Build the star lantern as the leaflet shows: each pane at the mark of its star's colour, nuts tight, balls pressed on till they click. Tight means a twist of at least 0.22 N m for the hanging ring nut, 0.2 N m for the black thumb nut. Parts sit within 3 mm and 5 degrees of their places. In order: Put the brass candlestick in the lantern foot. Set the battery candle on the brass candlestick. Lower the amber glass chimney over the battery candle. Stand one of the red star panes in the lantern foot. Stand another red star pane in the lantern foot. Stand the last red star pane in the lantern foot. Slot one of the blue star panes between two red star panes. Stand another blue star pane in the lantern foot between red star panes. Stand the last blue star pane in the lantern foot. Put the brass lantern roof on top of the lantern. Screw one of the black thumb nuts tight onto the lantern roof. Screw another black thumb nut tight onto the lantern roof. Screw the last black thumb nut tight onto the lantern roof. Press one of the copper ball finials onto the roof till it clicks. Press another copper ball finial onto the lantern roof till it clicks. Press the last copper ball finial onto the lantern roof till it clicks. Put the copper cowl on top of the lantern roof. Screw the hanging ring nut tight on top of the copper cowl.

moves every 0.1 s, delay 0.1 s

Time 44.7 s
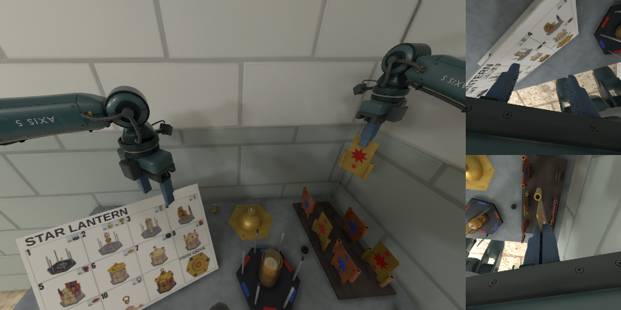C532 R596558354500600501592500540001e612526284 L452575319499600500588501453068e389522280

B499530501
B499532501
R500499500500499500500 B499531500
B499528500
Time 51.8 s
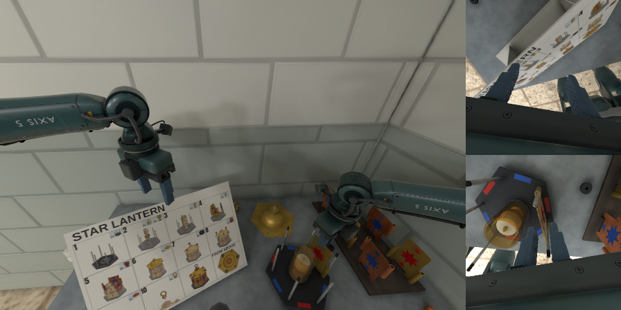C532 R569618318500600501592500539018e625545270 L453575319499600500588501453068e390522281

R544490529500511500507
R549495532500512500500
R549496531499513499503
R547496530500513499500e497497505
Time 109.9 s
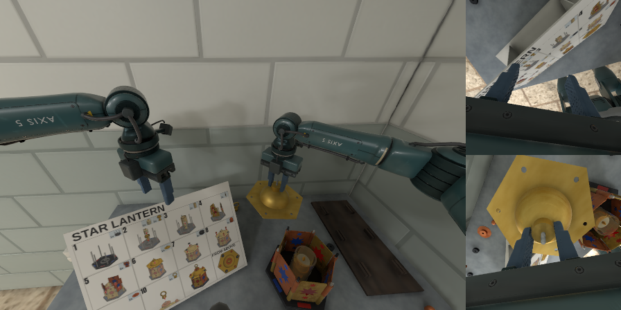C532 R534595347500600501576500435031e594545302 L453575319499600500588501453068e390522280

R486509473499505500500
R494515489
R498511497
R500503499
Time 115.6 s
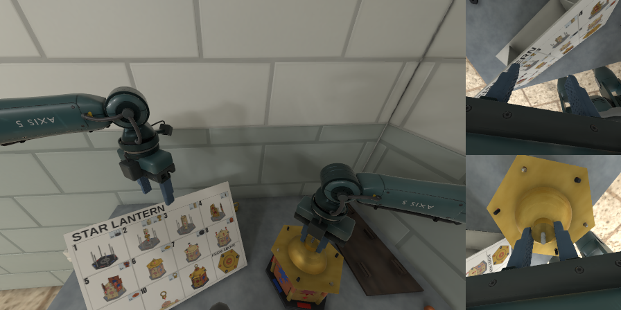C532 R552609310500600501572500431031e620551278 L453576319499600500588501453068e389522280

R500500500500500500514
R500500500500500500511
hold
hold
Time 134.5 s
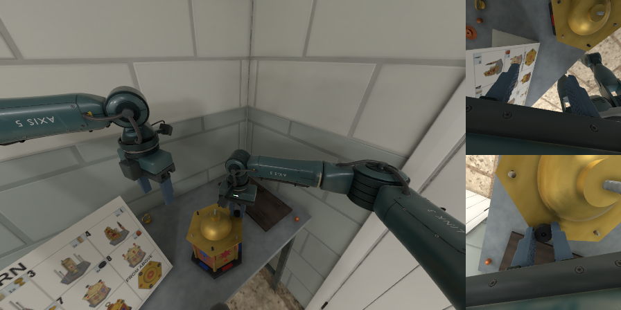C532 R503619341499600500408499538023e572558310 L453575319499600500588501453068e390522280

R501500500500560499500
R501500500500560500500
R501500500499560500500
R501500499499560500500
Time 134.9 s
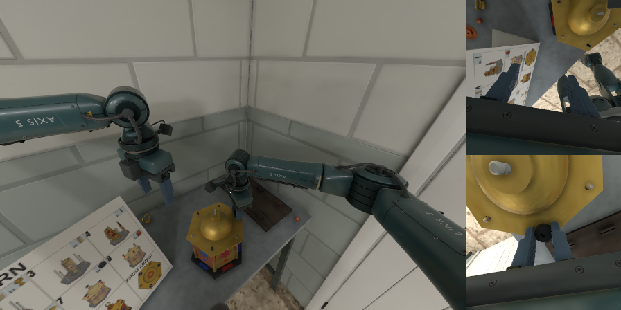C532 R503619341499600500472500596023e572560310 L453575319499600500588501453068e390522280

R501500499500560499500
R501500499499560499500
R501500499499559500500
R501500499500559500500
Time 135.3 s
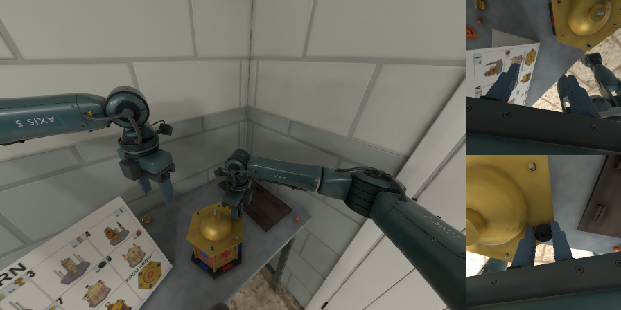C532 R503619341499600500558501582023e571562309 L453575319499600500588501453068e390522280

R501500499499560499500
R501500499499560500500
R501500498500559500500
R500500498499559500500
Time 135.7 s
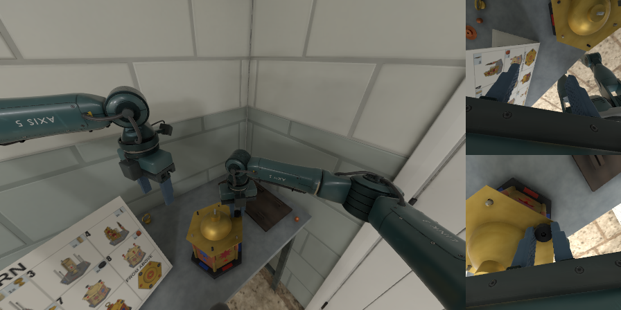C532 R503619341499600500600501507023e571565308 L453575319499600500588501453068e390522280

R500500499499560500500
R500500499499559500500
R500499499499559500500
R500499499499560500500
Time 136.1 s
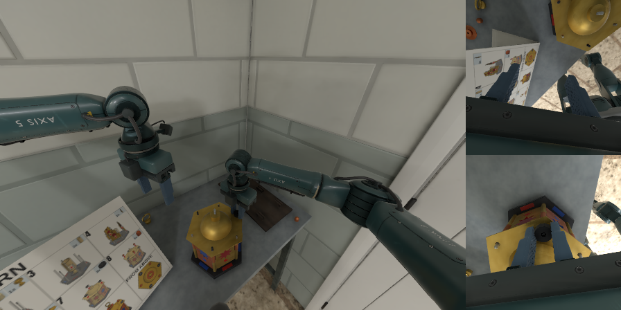C532 R503619341499600500568501427023e571568308 L453575319499600500588501453068e390522280

R499499499499560500500
R499499499499552500514
R499499499500511500507
R500500500500465499500
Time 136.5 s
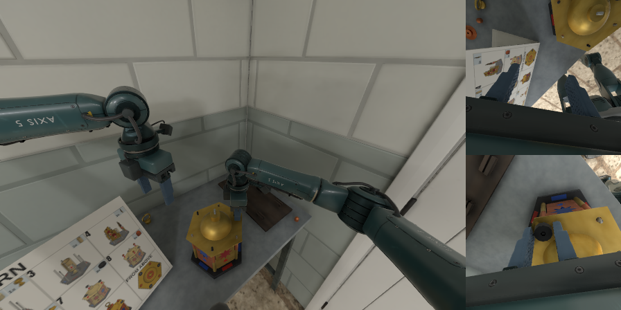C532 R503619341499600500498500400034e570572306 L453575319499600500588501453068e389522281

R501500501500444500500
R500501500500440500500
R500500499500440500500
R500500500500440500500
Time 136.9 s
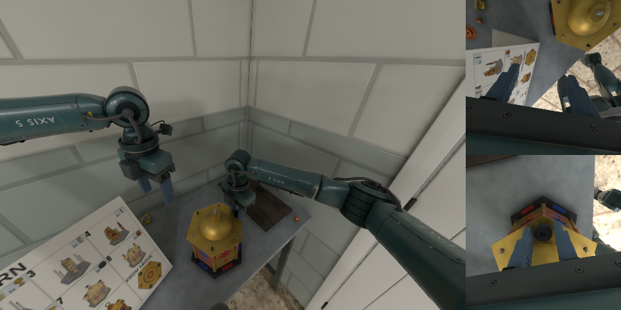C532 R503619341499600500571500430030e571569307 L453575319499600500588501453068e389522280

R501500500500441500500
R501500500500441500500
R500500500500440500500
R500500500500440500500
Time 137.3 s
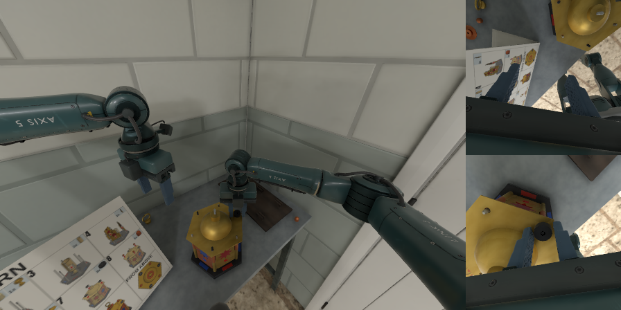C532 R503619341500600500599501511030e571565308 L453575319499600500588501453068e389522280

R500500500500441501500
R500500500500441501500
R500500500500440500500
R500500500500440500500
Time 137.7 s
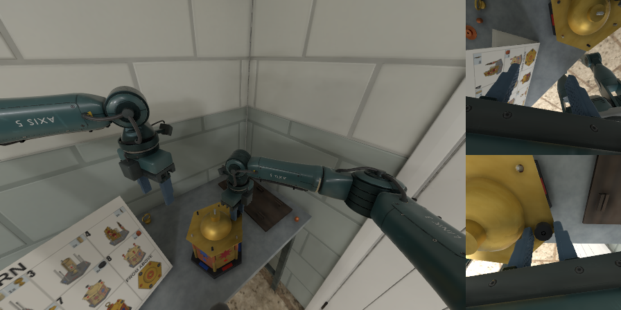C532 R503619341499600500554501584030e572563309 L453575319499600500588501453068e389522281

R500500500500440500500
R501500500500440500500
R500500500500440500500
R500500500500441501500
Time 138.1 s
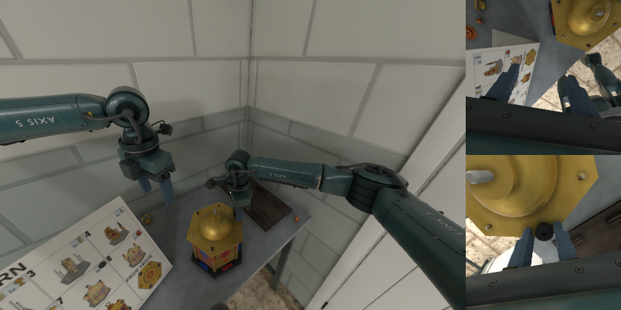C532 R503619341500600500468500595030e572560310 L453575319499600500588501453068e390522281

R500500500500441501500
R500500500500440500500
R500500500500440500500
R500500500500440500500
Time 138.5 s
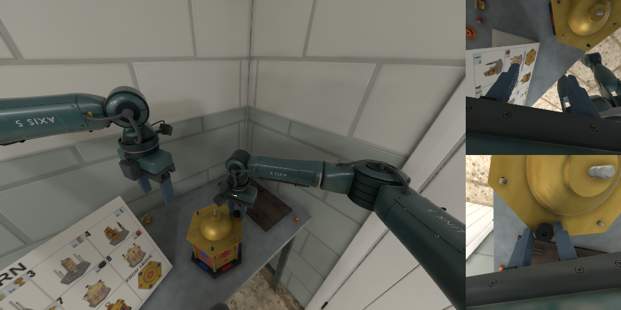C532 R503619341499600500406499535030e572558310 L453575319499600500588501453068e389522281

R500500500500440500500
R500500500500440500500
R500500500500441500500
R500500500500445500500
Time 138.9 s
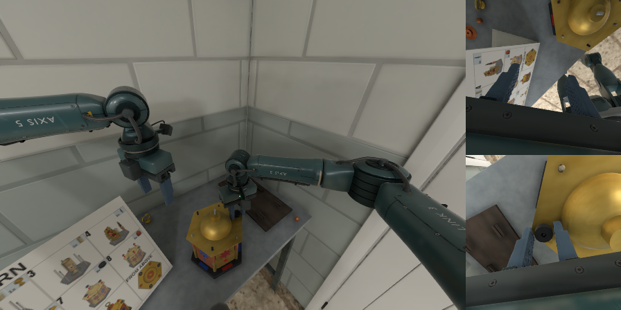C532 R503619341499600500414499449030e572556310 L453575319499600500588501453068e390522281

R500500500500465500500
R500500500500487500500
hold
hold
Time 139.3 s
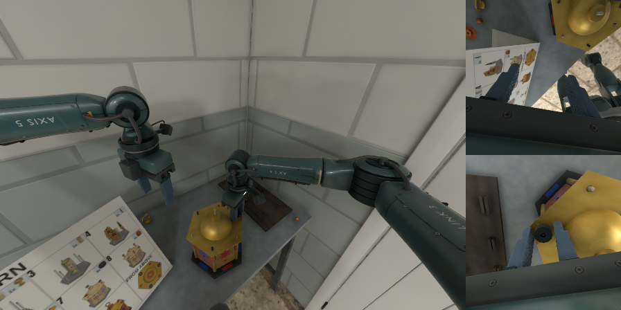C532 R503619341500600500443499418030e571556310 L453575319499600500588501453068e390522281

R500500500500525500488
R500500500500550500500
R500500500500559500500
R500500500500560500500
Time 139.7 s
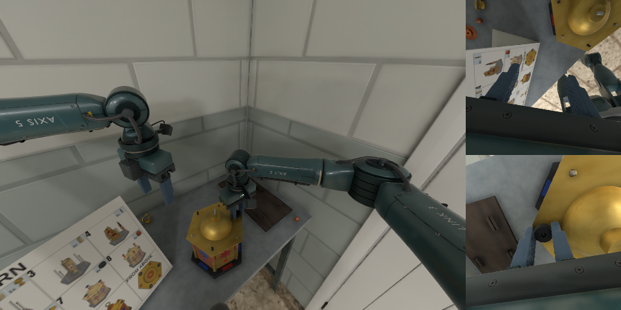C532 R503619341499600500412499453024e571556310 L453575319499600500588501453068e390522281

R500500500500559500492
R501500500500559500500
R501500500500560500500
R501500500499560500500
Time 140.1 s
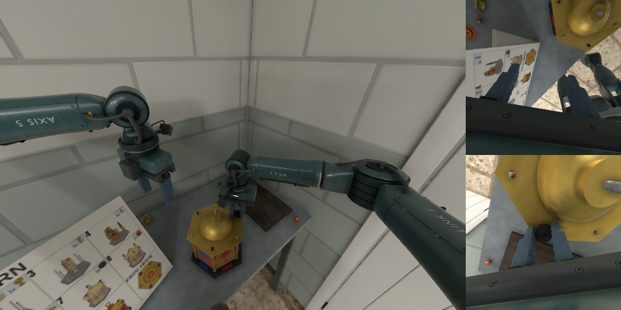C532 R503619341499600500408499539023e572558310 L453575319499600500588501453068e390522280

R501500500499560500500
R501500500500559499500
R502500500500560499500
R502500500499560499500
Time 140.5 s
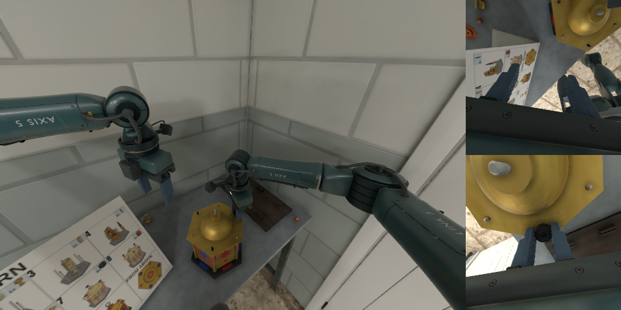C532 R503619341499600500472500596023e572560310 L453575319499600500588501453068e390522280

R502500499499560499500
R502500499500560499500
R501500499500559499500
R501500499499560499500
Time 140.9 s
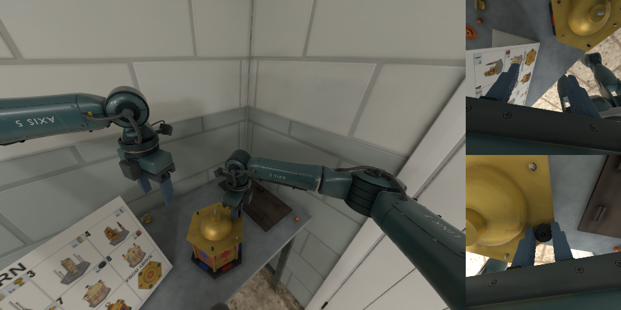C532 R503619341499600500557501582023e572562309 L453575319499600500588501453068e390522280

R501500499499560500500e499510498
R501500498499559500500
R501500498499560500500
R501500498499559500500
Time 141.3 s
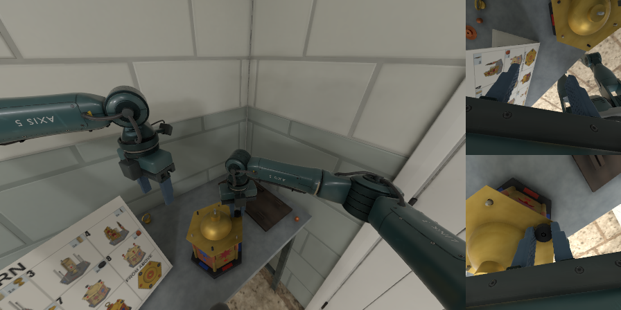C532 R503619341499600500600501507023e571565308 L453575319499600500588501453068e390522280

R500500498499559499500
R500499498499560499500
R500499499499560500500
R499499499500560500500
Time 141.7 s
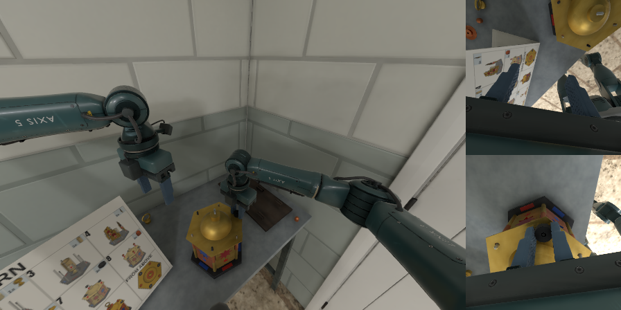C532 R503619341499600500568500427023e571568307 L453575319499600500588501453068e390522280

R499499499500559500500
R499499499500551500515
R499499499500510500507
R500500500500466500500
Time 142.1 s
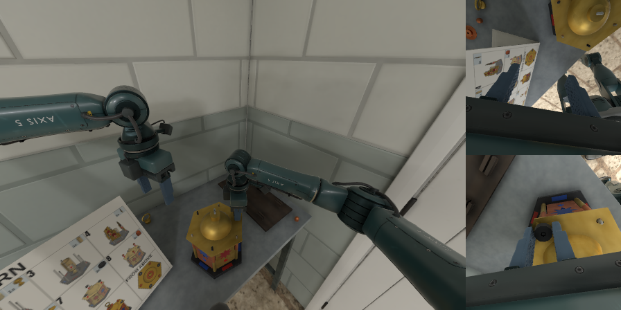C532 R503619341499600500499500400031e570572306 L453575319499600500588501453068e390522280

R501500500500445500500
R500501500499440500500
R500500500500440500500
R500500500500440500500
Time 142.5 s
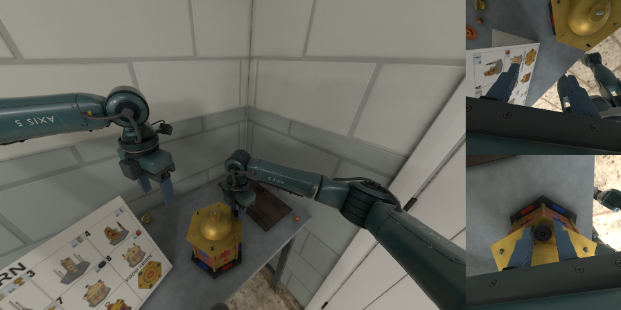C532 R503619341500600499571500430030e570569307 L453575319499600500588501453068e389522280

R500500500500440500500
R500500500500441501500
R500500500500441501500
R501500500500440500500
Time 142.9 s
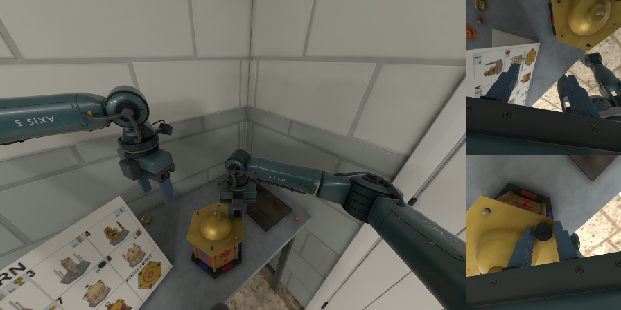C532 R503619341499600499599501511030e571566308 L453575319499600500588501453068e390522280

R500500500500441500500
R500500500500440500500
R500500500500440500500
R501500500500441501500
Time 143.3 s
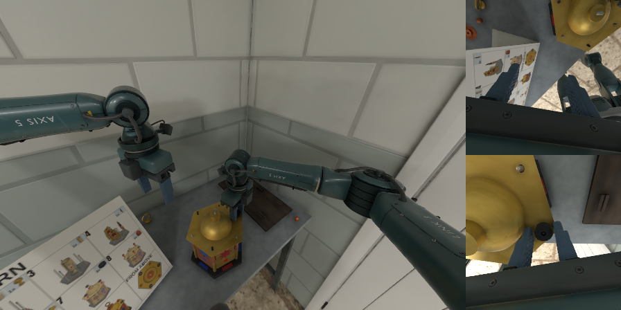C532 R503619341500600500554501584030e571563309 L453575319499600500588501453068e390522280

R500500500500440501500
R500500500500440500500
R500500500500440500500
R500500500500440501500
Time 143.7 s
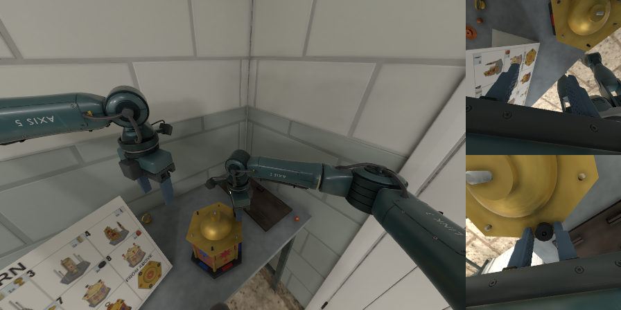C532 R503619341500600500468500595030e571560310 L453575319499600500588501453068e390522280

R500500500500441500500
R500500500500441500500
R500500500500440500500
R501500500500440500500
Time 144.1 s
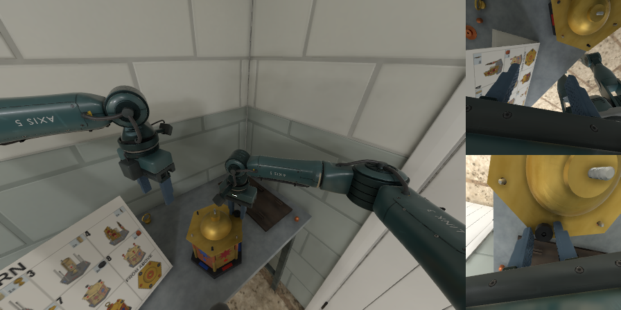C532 R503619341499600500406500534030e571558310 L453575319499600500588501453068e390522280

R500500500500441501500
R500500500500440501500
R500500500500440500500
R500500500500445500500
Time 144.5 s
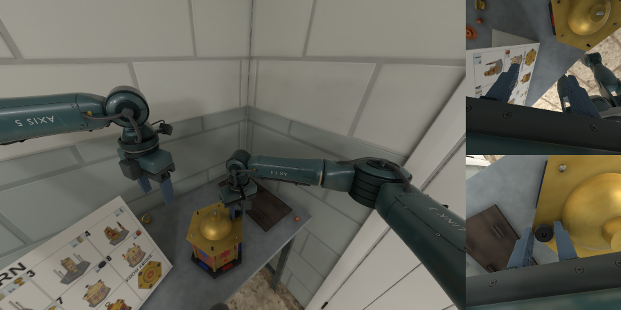C532 R503619341499600500414499448030e572557310 L453575319499600500588501453068e390522280

R500500500500465500500
R500500500
hold
hold
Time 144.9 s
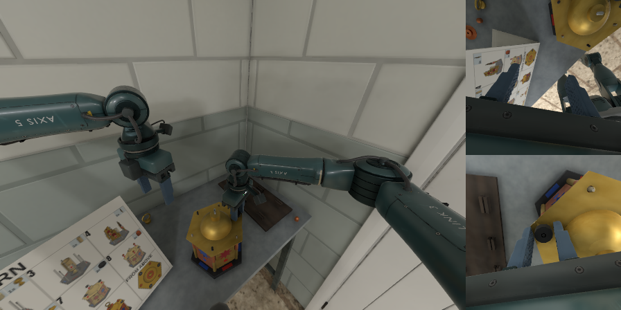C532 R503619341499600499443499418030e572556310 L453575319499600500588501453068e390522280

R500500500500525500488
R500500500500550500500
R500500500500558500500
R500500500500559499500
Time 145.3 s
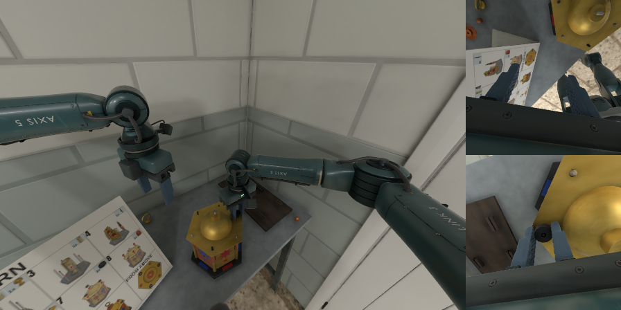C532 R503619341499600500412499453024e572556310 L453575319499600500588501453068e390522280

R500500500500559499500
R501500500500560500492
R501500500500560500500
R501500500500560500500
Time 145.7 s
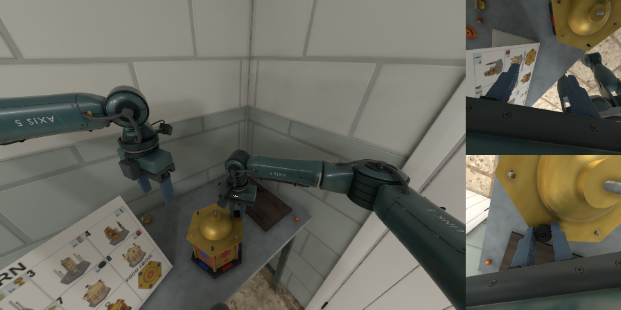C532 R503619341499600500408500538023e572558310 L453575319499600500588501453068e390522280

R501500500500560500500
R501500500500559500500
R502500500500560500500
R502500500499560500500
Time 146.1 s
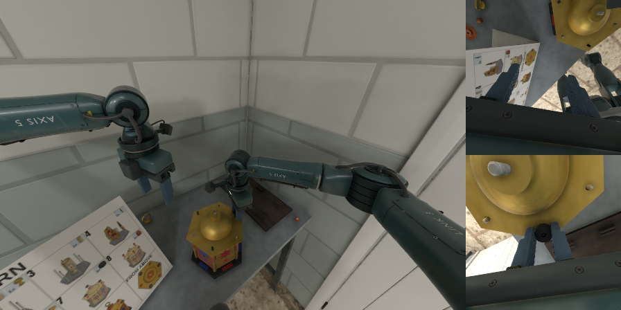C532 R503619341499600500472500596023e572560310 L453575319499600500588501453068e390522280

R502500499499560500500
R502500499499560499500
R502500499499560499500
R501500499499560499500
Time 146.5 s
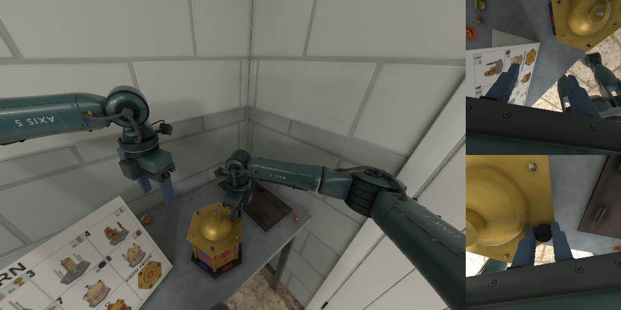C532 R503619341499600500557501582023e572562309 L453575319499600500588501453068e390522280

R501500498499560499500
R501500498499560499500
R501500498499559499500
R501499498500559500500
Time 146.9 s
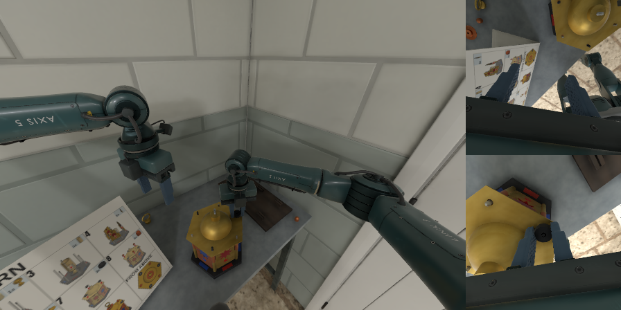C532 R503619341499600500600501507023e571565308 L453575319499600500588501453068e390522280

R500499498500560500500
R500499498499560500500
R500499498499560500500
R499499499499559500500
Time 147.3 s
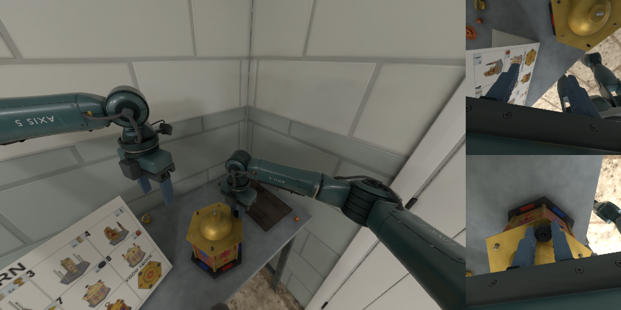C532 R503619341499600500568501426023e571568308 L453575319499600500588501453068e390522280

R499499499499559500500
R499499499499552500514
R499499499499511500507
R500500499500467500500
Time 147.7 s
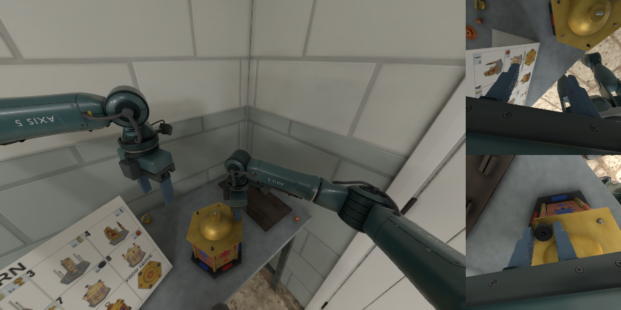C532 R503619341499600500498499400033e570571307 L453575319499600500588501453068e390522280

R501501500500446500500
R500500500500443500500
R500500500500442500500
R500500500500442500500
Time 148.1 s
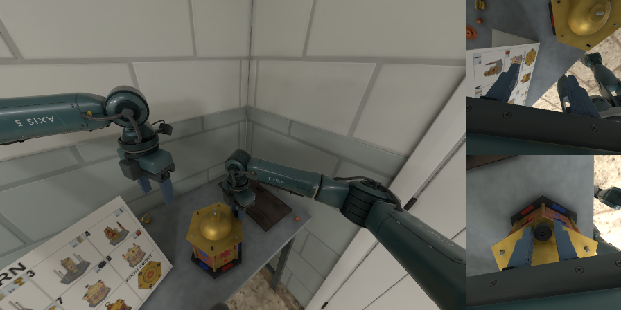C532 R503619341500600500569500427030e570569308 L453575319499600500588501453068e390522280

R500500500500443500500
R500500500500443501500
R500500500500442501500
R501500500500442500500
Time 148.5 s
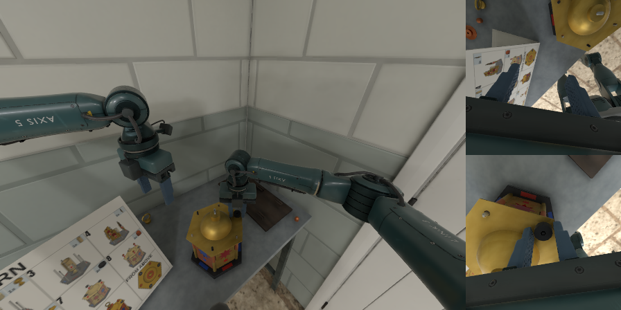C532 R503619341499600499600501505030e571565308 L453575319499600500588501453068e390522280

R500500500500443500500
R500500500500442500500
R500500500500442500500
R500500500500442500500
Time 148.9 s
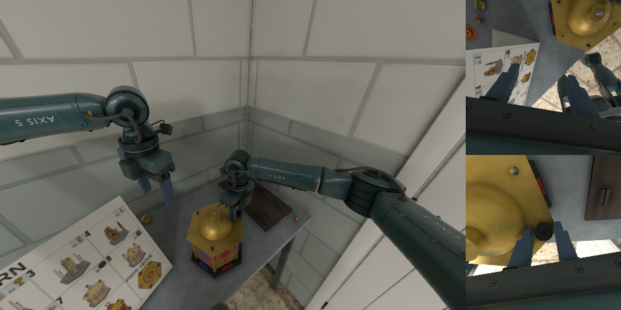C532 R503619341500600499561501579030e571563309 L453575319499600500588501453068e390522280

R500500500500442501500
R501500500500443501500
R501500500500443500500
R500500500500442500500
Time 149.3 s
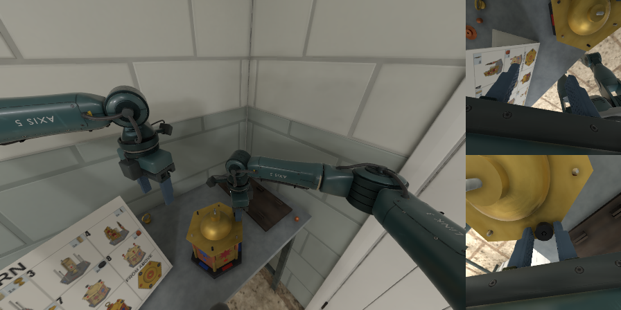C532 R503619341499600500480500598030e572560310 L453575319499600500588501453068e390522280

R499500500500442500500
R500500500500442500500
R500500500500443500500
R500500500500443501500
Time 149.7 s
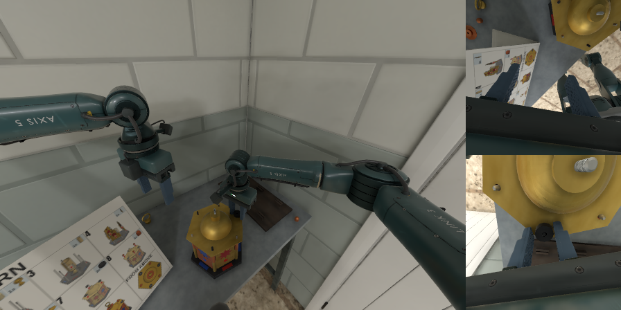C532 R503619341500600500412500548030e572558310 L453575319499600500588501453068e390522280

R500500500500442501500
R501500500500447500500
R500500500500466500500
hold
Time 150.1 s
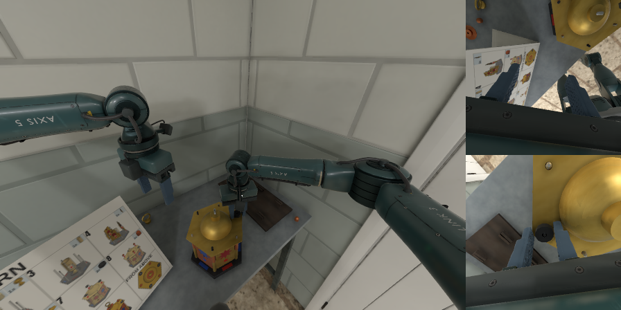C532 R503619341499600500404499471030e572557310 L453575319499600500588501453068e390522280

hold
hold
R500500500500523499483
R500500500500546499500
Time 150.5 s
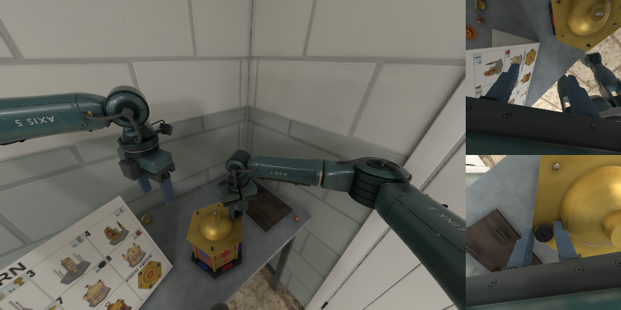C532 R503619341499600500405499470030e572557310 L453575319499600500588501453068e390522280

R500500500500555500500
R501500500500555500500
R501500500500556500500
R501500500500556500500
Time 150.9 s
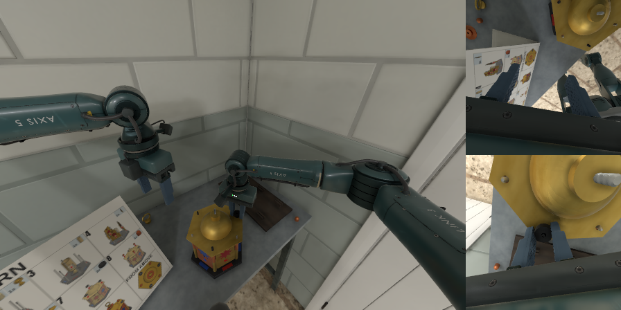C532 R503619341499600500413500549023e572558310 L453575319499600500588501453068e390522280

R501500500500556500500
R502500500500556500500
R502500500500555500500
R502500500499555499500
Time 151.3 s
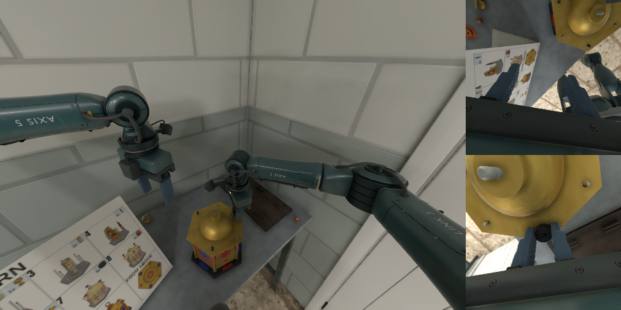C532 R503619341499600500478500598023e572560310 L453575319499600500588501453068e390522280

R502500499499555499500
R502500499500556500500
R502500499500556500500
R502500499499556499500
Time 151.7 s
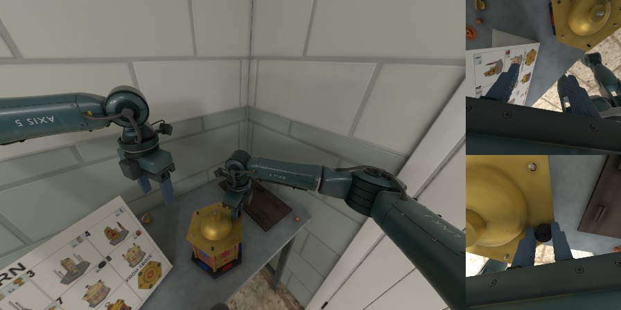C532 R503619341499600500557501582023e572562309 L453575319499600500588501453068e390522280

R501500498499555499500
R501500498499553500500
R501500498499543500500
R501500498499533500500
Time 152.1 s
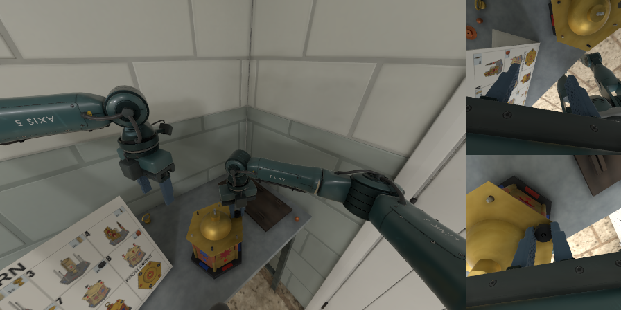C532 R503620341499600500599501517023e571564309 L453575319499600500588501453068e390522280

R501500498499528500500
R500500498499527500500
R500500498499527500500
R500500498499525500500
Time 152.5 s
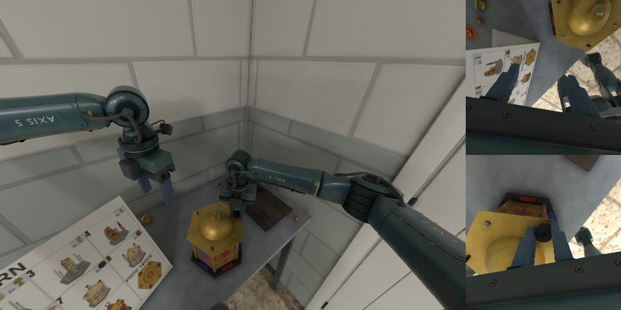C532 R503620342499600500597501474023e571566308 L453575319499600500588501453068e390522280

R500500498499519500500
R500499498499513500500
R500500500500497500500
hold
